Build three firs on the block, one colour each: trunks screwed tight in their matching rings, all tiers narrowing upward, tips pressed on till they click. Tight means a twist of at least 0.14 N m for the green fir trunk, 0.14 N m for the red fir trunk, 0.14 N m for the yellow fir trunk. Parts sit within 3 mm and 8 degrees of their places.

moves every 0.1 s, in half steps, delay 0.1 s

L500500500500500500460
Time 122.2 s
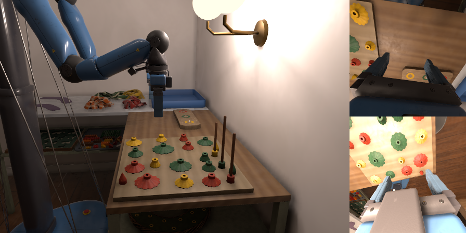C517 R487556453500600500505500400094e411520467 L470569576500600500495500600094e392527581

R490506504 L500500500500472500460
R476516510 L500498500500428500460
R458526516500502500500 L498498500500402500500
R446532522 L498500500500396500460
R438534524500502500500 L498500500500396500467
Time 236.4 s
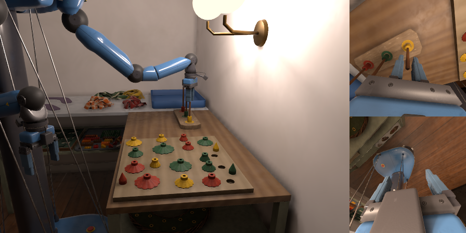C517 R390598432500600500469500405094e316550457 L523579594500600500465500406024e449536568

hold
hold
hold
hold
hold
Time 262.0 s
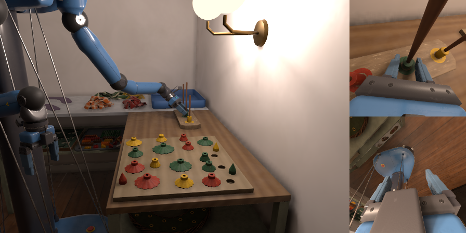C517 R391598432500600500469500405094e316550457 L520604622572564475467500406042e422549582

L458478516
L456478520500492500500
L470482522500482500500
L482488524500476500500
L488492526500470500500
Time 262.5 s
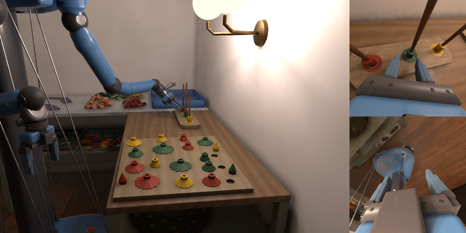C517 R390598432500600500469500405094e316550457 L511599628575564483478500402042e414554578

L490494526500466500500
L490492526500466498500
L488492528500466498500
L488494528500466500500
L490494526500466500500
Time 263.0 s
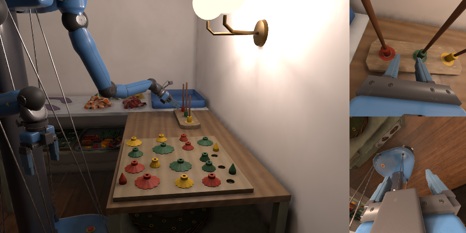C517 R390598432500600500469500405094e316550457 L508597636576564508511500401042e409558572

L492496528500464500500
L492496530502464502500
L490496528502466502500
L494496526500468500500
L500498526500472498500
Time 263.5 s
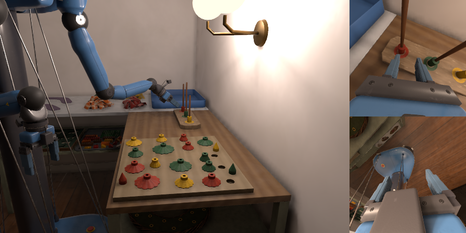C517 R391598432500600500469500405094e316550457 L505596643569565532542500409042e408559568

L508506524500480500500
L514512518500490500500
L514512512500496500500
hold
hold
